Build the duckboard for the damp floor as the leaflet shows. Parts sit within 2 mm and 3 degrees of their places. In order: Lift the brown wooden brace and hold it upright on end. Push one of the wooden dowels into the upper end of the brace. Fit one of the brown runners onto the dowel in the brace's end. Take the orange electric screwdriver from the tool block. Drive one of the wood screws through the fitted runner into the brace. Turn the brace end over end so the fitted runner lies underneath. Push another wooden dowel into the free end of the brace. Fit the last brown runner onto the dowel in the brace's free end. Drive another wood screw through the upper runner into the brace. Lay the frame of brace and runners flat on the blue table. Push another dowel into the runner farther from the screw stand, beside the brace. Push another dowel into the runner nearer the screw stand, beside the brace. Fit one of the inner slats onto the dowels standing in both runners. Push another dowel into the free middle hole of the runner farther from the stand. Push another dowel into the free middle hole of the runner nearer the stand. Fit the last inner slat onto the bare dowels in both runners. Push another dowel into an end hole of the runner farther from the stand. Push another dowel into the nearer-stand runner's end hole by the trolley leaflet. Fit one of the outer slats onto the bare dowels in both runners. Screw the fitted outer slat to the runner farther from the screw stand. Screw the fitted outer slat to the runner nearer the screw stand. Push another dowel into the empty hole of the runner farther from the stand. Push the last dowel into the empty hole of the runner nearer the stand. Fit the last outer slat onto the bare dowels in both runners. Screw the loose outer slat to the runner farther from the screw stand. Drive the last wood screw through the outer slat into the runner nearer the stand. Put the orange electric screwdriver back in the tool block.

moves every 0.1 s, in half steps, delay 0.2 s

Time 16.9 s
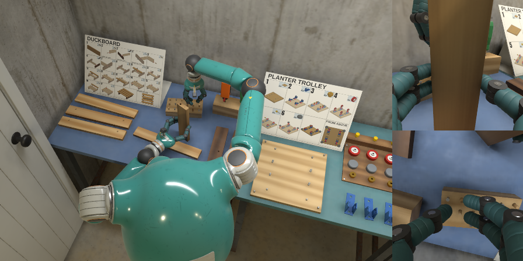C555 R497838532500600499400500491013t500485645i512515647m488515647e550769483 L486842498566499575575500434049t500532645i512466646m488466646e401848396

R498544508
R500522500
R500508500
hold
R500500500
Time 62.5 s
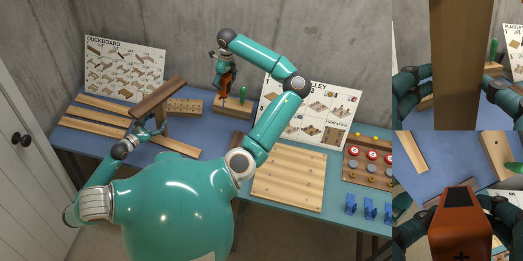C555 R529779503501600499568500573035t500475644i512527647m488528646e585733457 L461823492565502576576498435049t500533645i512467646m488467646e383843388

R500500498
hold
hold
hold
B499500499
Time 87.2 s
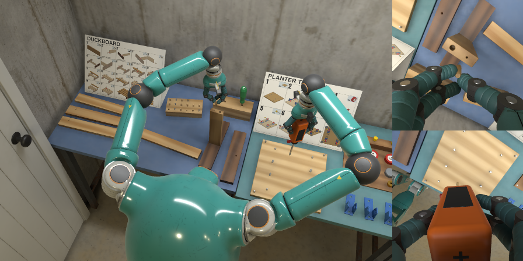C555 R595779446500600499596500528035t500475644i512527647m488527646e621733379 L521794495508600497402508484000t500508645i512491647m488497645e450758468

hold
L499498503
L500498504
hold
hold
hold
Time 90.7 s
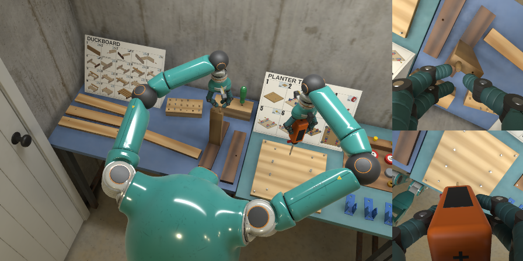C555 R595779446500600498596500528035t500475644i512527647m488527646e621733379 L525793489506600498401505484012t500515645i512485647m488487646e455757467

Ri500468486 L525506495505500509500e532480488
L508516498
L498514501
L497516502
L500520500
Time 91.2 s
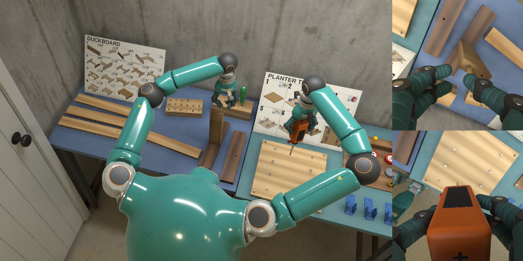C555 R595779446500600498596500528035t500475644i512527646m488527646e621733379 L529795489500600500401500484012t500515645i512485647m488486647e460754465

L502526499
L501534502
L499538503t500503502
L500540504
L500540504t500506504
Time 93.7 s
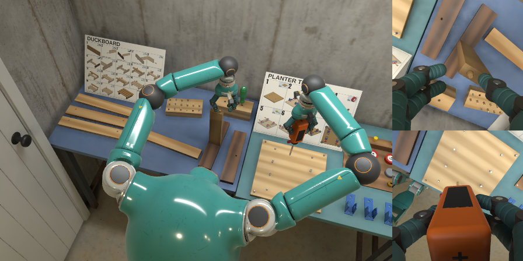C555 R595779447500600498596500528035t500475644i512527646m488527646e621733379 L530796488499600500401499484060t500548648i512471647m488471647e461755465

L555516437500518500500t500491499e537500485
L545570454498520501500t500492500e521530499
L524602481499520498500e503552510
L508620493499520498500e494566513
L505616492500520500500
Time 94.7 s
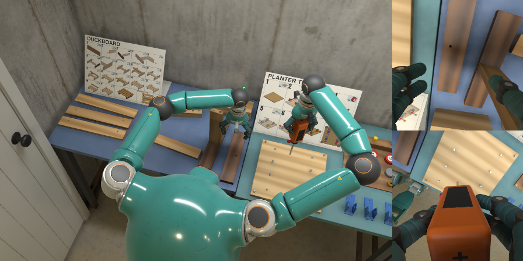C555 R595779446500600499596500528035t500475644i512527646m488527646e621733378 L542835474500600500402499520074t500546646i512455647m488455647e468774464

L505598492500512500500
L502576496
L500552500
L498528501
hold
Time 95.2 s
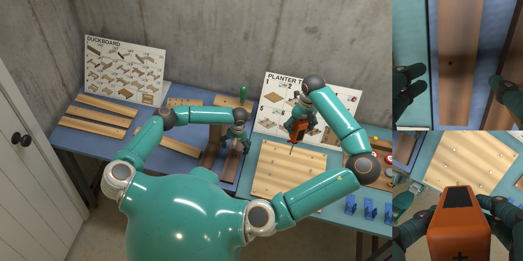C555 R595779446500600499596500528035t500475644i512527646m488527646e621733378 L543855473499600501404499528074t500546646i512455647m488455647e470786462

hold
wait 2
L499502498
L500502496
L499502494
hold
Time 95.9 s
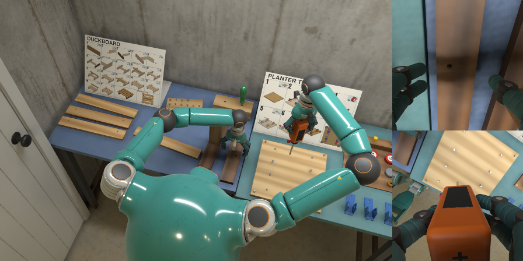C555 R595779446500600499596500528035t500475644i512527646m488527646e621733379 L543856473500600501404500528074t500546646i512455647m488455647e470786461

hold
hold
L502518499499502498500
L502536499499504498500
L501542497
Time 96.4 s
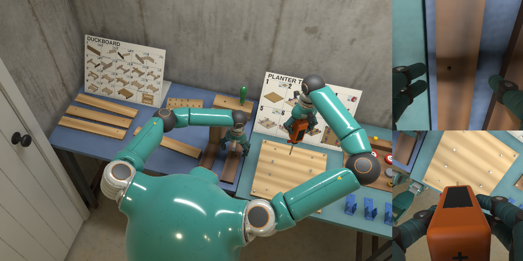C555 R595779446500600499596500528035t500475644i512527646m488527646e621733379 L543857472500600500404500528074t500546646i512455647m488455647e470787461

L502536499t500496500i500504500m500504500
L500530500t500488500i500512500m500512500
L500524500
L500514500t500493500i500507500m500507500
Lt500490498i500507499m500507499
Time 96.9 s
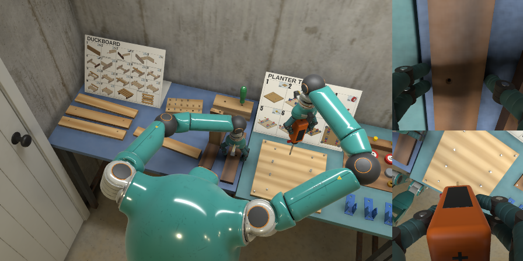C555 R595779446500600499596500528035t500475644i512527646m488527646e621733379 L543866472500600500404500529057t500538646i512463647m488463647e471792460

Lt500474493i500519496m500518496
Lt500461485i500530491m500529491
Li500530491m500529491
Lt500460483i500532490m500532490
Lt500460484
hold
L500496500
L499468498
L499434498
L497404499e490442515
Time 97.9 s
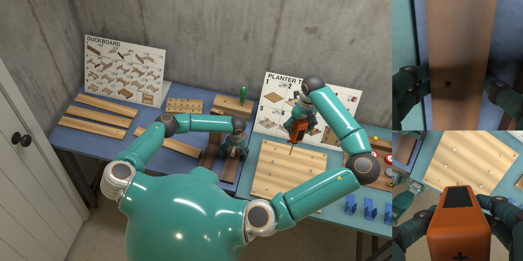C555 R595779446500600498596500528035t500475644i512527646m488527646e621733379 L543866472500600500404500529053t500535645i512465646m488465646e470792460

L495388499500502500500e489432516
L492378498
L488382496
L489380497500502500500
L489380497
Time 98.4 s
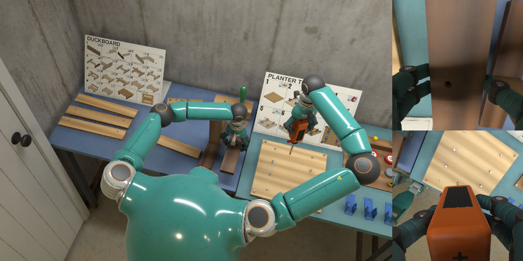C555 R595779446500600498596500528035t500475644i512527646m488527646e621733379 L542835472501600500405500530053t500535645i512465646m488465646e467775464

L488380496498502501500
L486382497498502501500e495430499
L476386496
L459394494501502502500
L430426488e433444505
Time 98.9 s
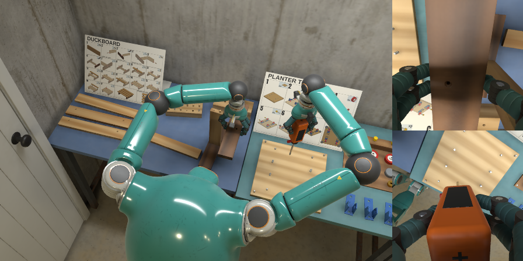C555 R595779446500600498596500528035t500475644i512527646m488527646e621733379 L537804471500600500405500532053t500535645i512465646m488465646e464758465

L402464484500502500500e399462511
L383490484e384488513
L380500483498502501500e381504508
L380502483498502501500e383506500
L381500480498502501500e383504488
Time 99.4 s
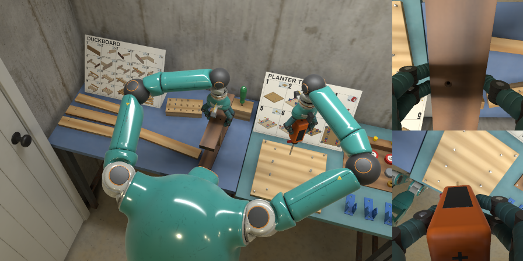C555 R595779446500600498596500528035t500475644i512527646m488527646e621733379 L515794468500600501406500533053t500535645i512465646m488465646e439751467

L381502480498502501500e383504479
L382506482e384504469
L392532483498502501500
L406556486
L434580491499502503500
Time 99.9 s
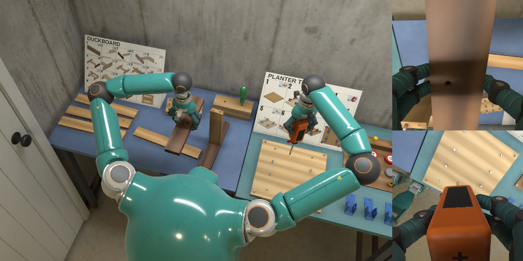C555 R595779446500600498596500528035t500475644i512527646m488527646e621733378 L484795463501600501406500535053t500535645i512465646m488465646e407753461

L462588495501502502500
L479574496500502500500
L487550498
L493524500
L497508499
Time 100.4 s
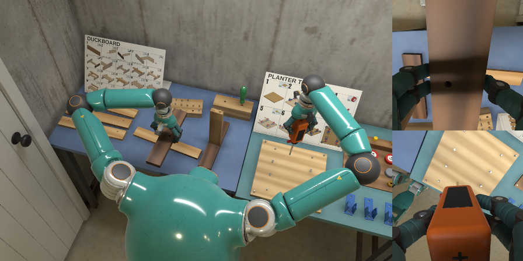C555 R595779446500600498596500528035t500475644i512527646m488527646e621733379 L470815461500600500407500537053t500535645i512465646m488465646e395762456

hold
hold
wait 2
L501496502
L502494503
hold
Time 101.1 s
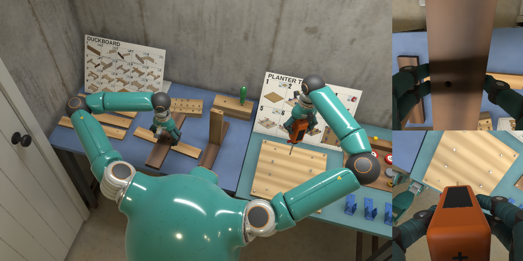C555 R595779446500600498596500528035t500475644i512527646m488527646e621733379 L470816461500600500407500537053t500535645i512465646m488465646e395762456

hold
hold
B500500507
B501500522
B501501540
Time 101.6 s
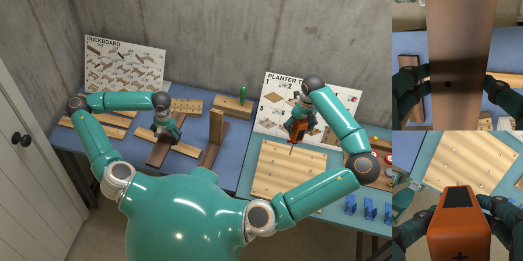C555 R594779448500600498595500530035t500475644i512527646m488527646e620733379 L469816461500600500406500535053t500535645i512465646m488465646e395762456

B502501553
B502501560
B502501559
B502501550
B502500534
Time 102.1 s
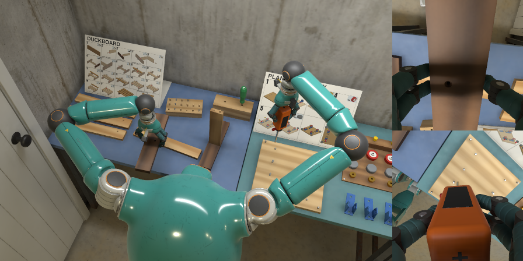C555 R575779467501600498588500548035t500475644i512527646m488527646e616733404 L450816455500600501401500516053t500535645i512465646m488465646e380762436

B501500516
hold
hold
hold
hold
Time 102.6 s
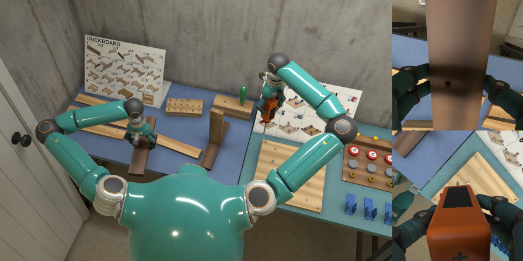C555 R571779471501600498586500552035t500475644i512527646m488527646e613733412 L447816453500600501401500512053t500535645i512465646m488465646e375762430

hold
E506496
E526482
E549467
E561459
E550467
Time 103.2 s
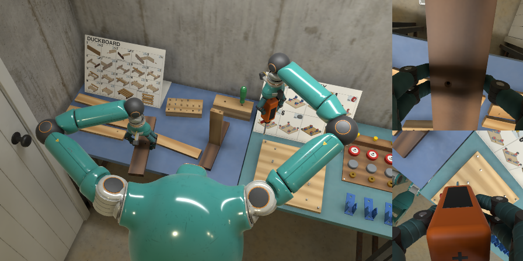C555 R571779471501600499586500552035t500475644i512527646m488527646e613733412 L447816453500600500401500512053t500535645i512465646m488465646e376762430

hold
hold
hold
hold
hold
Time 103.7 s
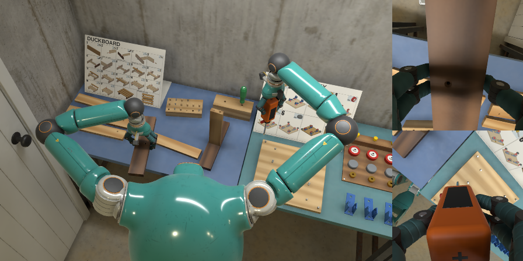C555 R571779471501600499586500552035t500475644i512527646m488527646e613733412 L447816453500600500401500512053t500535645i512465646m488465646e375762430

hold
L510476506502482500500
L522458512502462500500
L530448519502446500500
L534448521500438498500
L536446523500434498500
L538446523500432498500
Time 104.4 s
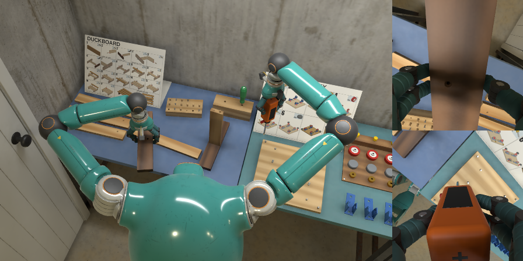C555 R571779471501600499586500552035t500475644i512527646m488527646e613733412 L451807457500600502402500482053t500535645i512465646m488465646e381757435

L539444525500432500500
L539444525500432500500
L541448525500432498500e544460519
L541454525500432498500
L547468529500432498500
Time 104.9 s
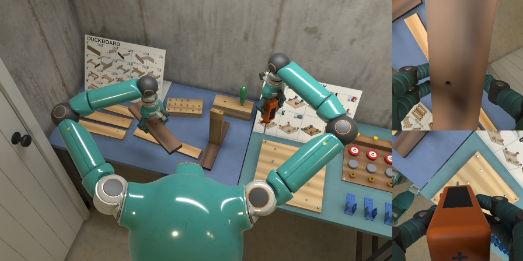C555 R571779471501600499586500552035t500475644i512527646m488527646e613733412 L463792464499600501436501423053t500535645i512465646m488465646e393749441

L553484535502434500500
L559496539500434500500
L559498539500432500500
L559498539502432498500
L559498539502432498500
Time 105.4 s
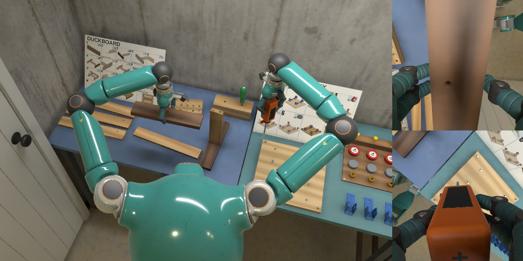C555 R571779471501600499586500552035t500475644i512527646m488527646e613733412 L476788472499600501487500401053t500535645i512465646m488465646e409744447

L559498537500432498500
L559498537500434500500e570488509
L559498539500434500500e572488504
L559498539502432498500e574492502
L557500539502432498500e576498500
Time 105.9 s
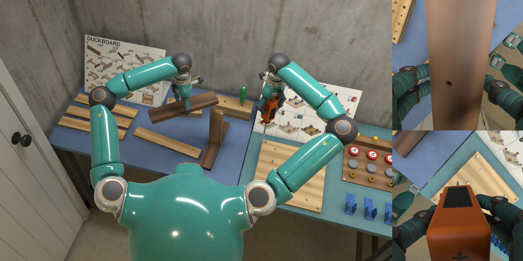C555 R571779471501600499586500552035t500475644i512527646m488527646e613733412 L491788483498600500548501412053t500535645i512465646m488465646e428741451

L557500539500434500500e580500498
L553504535500440500500e578504496
L547512529500446500500
L526520517502468500500
L508534506502488500500
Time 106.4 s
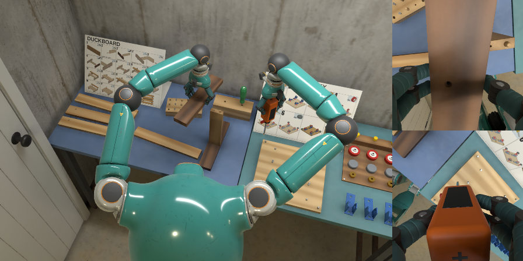C555 R571780471501600498586500552035t500475644i512527646m488527646e613733412 L507789493499600499589501455053t500535645i512465646m488465646e449742450

L498524502
hold
L500498500
hold
hold
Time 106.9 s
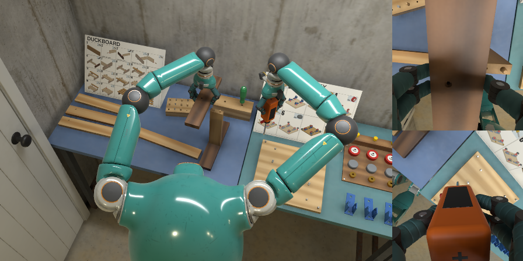C555 R571779471501600499586500552035t500475644i512527646m488527646e613733412 L509794494499600500593501464053t500535645i512465646m488465646e450745451

hold
L500502500
L500504500
hold
L498500500
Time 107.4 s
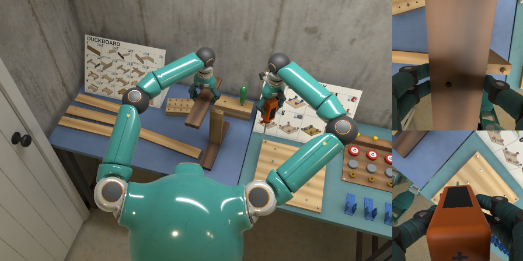C555 R571779471501600499586500552035t500475644i512527646m488527646e613733412 L509794494499600500593501464053t500535645i512465646m488465646e450745451

hold
hold
L522502490
L546508481
L557510475500502500500
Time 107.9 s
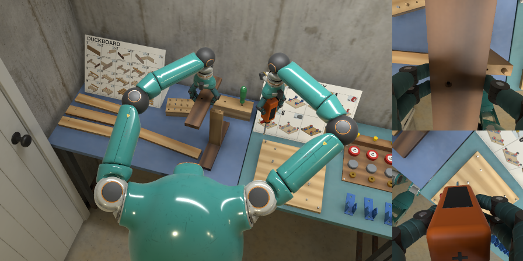C555 R571779471501600499586500552035t500475644i512527646m488527646e613733412 L510795494499600500593501464053t500535645i512465646m488465646e451745451

L552510477
L536510483
L520512490
L508508496
hold
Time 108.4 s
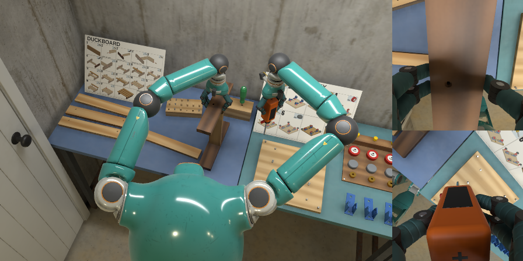C555 R571779471501600499586500552035t500475644i512527646m488527646e613733412 L521798489499600500593501463053t500535645i512465646m488465646e459748449

hold
hold
L498504500
L500510500500500502500
L500514500
L500514500
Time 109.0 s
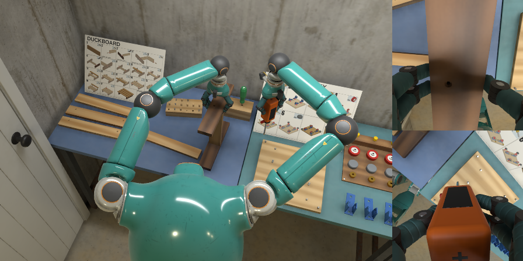C555 R571779471501600499586500552035t500475644i512527646m488527646e613733412 L522800489498600500593502463053t500535645i512465646m488465646e460748449

L500516500
L500518500
L500522500e496504502
L500524500t500461485i500533489e496504502
L498522500
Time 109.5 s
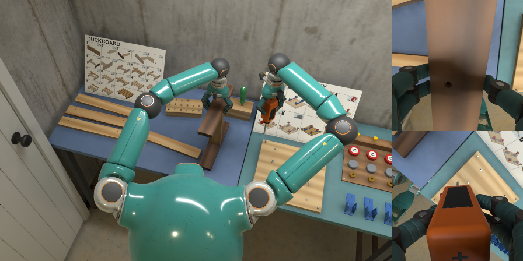C555 R571779471501600498586500552035t500475644i512527646m488527646e613733412 L522802489498600500593502463053t500535645i512465646m488465646e460749449

Lt500461484i500532491m500532491
L500520500
hold
Lt500469490i500525494m500524494
L498512498500500500500t500489498i500509499m500509499
L498504498t500501500i500499500m500499500
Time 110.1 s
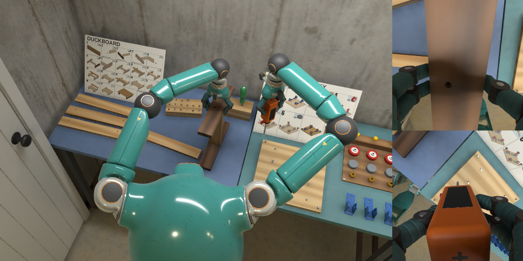C555 R571779471501600498586500552035t500475644i512527646m488527646e613733412 L522802489498600500593502463053t500535644i512464646m488465646e460749449

L498502500t500502500i500498500m500498500
L500500500t500503500i500497500m500497500
Lt500503500i500497500m500497500
Lt500505500i500495500m500495500
Lt500504501i500497501m500497501
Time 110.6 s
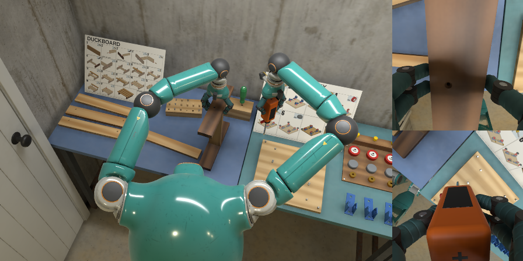C555 R571779471501600499586500552035t500475644i512527646m488527646e613733412 L522802489498600500593502463061t500539644i512461646m488462646e459749450

hold
R504496496 L500496500m500499500
R520490480502504500500 L498468500
R539492461504508500500 L496442492
R557500447502510500500 L481442462500502500500
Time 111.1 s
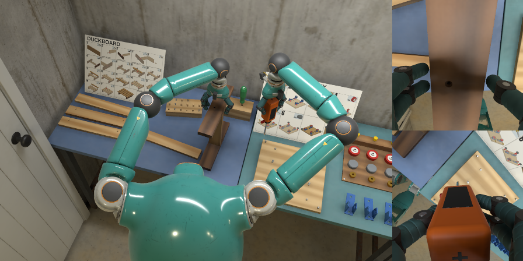C555 R574778468501600500586500550035t500475644i512527646m488527646e614733410 L521797489498600500593502463068t500543645i512458647m488458646e459748449

R567504441500512500500 L461460435500506500500
R565504443500512500500 L429478433500508500500e392468508
R559504449500510500500 L403492444498508500500e378478505
R545502459500508500500 L389500454498506500500e372490499
R533502471500506500500 L385502460498506500500e374498491
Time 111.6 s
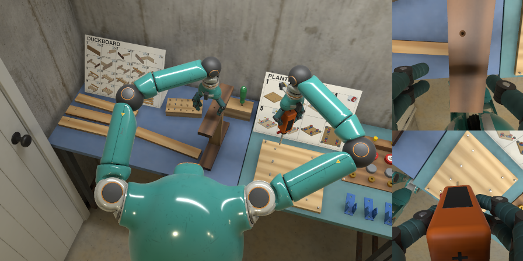C555 R590779453500600501591500541035t500475644i512527646m488527646e625738391 L505790475499600501591502458068t500543645i512458647m488458646e438739450

R518500486 L383502462498508500500e378500481
L383506462498508500500e381504472
L385520468498508500500e387512466
L387534472498508500500
L392546478498508500500
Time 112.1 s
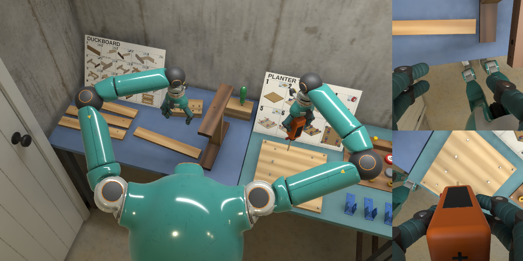C555 R593780451500600501592500540035t500475644i512527646m488527646e627740386 L477791466499600501588501452068t500543645i512458647m488458646e406740444

L394556480498506500500
L396558482500506500500
L396558482500508502500
L396558482500508502500
L398558484498508500500
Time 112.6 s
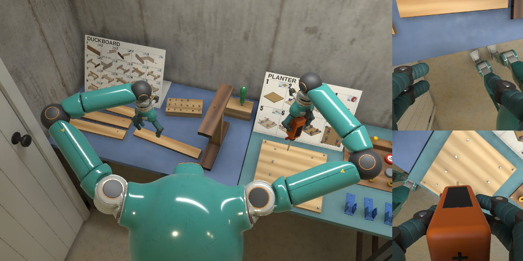C555 R593780451500600501592500540035t500475644i512527646m488527646e626739386 L445807460500600501584501446068t500543645i512458647m488458646e380748430

L404554484500506500500
L410552484500506500500
L430540487500506502500
L450528491
L474514497500502500500
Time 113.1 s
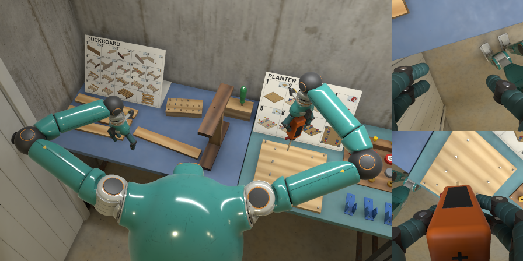C555 R593780451500600501592500540035t500475644i512527646m488527646e626739386 L423820456500600500581500441068t500543645i512458647m488458646e365752411

R500498500
hold
hold
hold
hold
R500500502 L500498498
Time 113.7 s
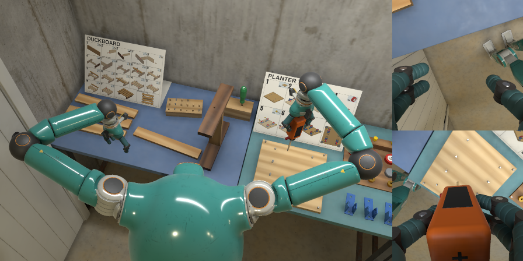C555 R593780451500600501592499540035t500475644i512527646m488527646e626739386 L421821456500600500580500441068t500543645i512458647m488458646e363753409

R500502502 L502496498
R500502502
L500500500
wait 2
B502501504
B506504518
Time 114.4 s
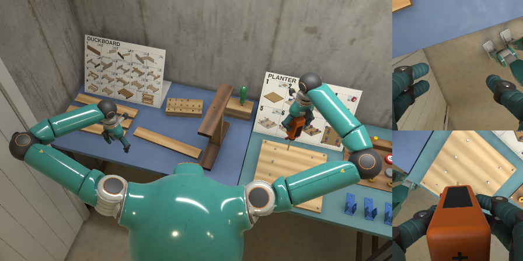C555 R593780451500600501592499540035t500475644i512527646m488527646e626739386 L421821456500600500580500441068t500543645i512458647m488458646e363752409

B513509536
B518514552
B521517560
Ri500469488 B521516560
B519514553
